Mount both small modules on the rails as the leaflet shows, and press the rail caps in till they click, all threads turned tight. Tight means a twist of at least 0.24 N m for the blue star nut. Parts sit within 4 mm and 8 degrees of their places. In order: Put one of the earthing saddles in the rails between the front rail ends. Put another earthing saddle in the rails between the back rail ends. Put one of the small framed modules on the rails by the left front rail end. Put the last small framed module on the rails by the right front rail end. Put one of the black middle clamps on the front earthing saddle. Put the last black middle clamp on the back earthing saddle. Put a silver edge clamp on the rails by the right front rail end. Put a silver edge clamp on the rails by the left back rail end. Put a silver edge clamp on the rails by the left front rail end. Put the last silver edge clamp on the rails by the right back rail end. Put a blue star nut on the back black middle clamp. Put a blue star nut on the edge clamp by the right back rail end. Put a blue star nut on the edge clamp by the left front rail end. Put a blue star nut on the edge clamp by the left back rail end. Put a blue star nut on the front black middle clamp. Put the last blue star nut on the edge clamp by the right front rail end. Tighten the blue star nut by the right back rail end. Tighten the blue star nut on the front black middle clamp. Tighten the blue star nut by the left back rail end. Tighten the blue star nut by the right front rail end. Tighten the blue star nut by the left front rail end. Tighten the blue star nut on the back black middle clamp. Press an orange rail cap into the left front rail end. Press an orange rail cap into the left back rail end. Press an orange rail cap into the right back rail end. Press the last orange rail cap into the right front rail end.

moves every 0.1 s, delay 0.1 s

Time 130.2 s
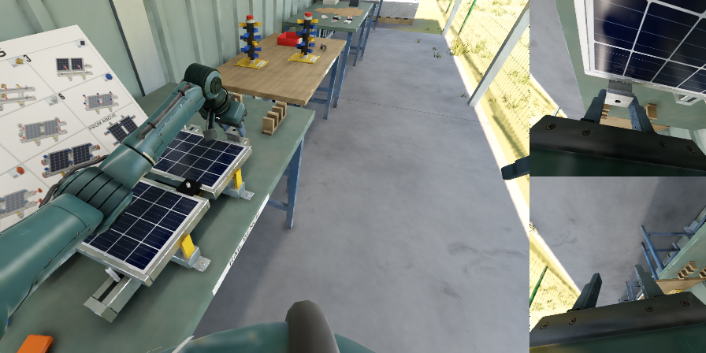C543 R602563319507585552401500513060e635545231 L479598402520586548408500539040e434572312 E508543

L501506501
L501506501
L500507501
L500507501
L500506501
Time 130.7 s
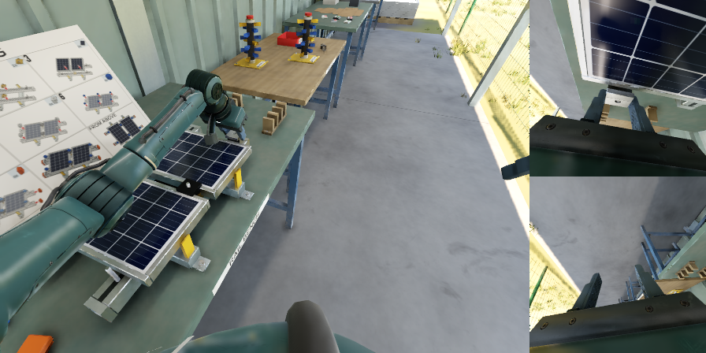C543 R602563319507585552401500513060e635545231 L479601402520586548408500539040e435574311 E508543

L501505501
L501506501
L501506501
hold
L501505501
